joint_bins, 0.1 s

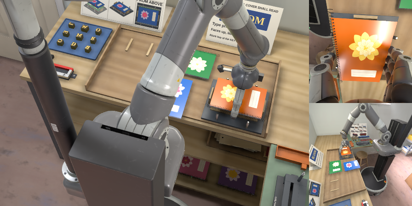R joints 14 41 -17 110 11 38 -53, 506 -234 83, -1 1 -100, 100 -1 -1, 150, tips 0 -88 177, 30 86 179, 0 86 179, -30 86 179. Torso joints 823. Base. Camera -469 -213 1303, 56 19 -81, 31 -95 -1

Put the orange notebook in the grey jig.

129 129 129 128 129 126 128 226 128 128 128 128 128 128 128 128 128 128 128 128 128 128 128 128
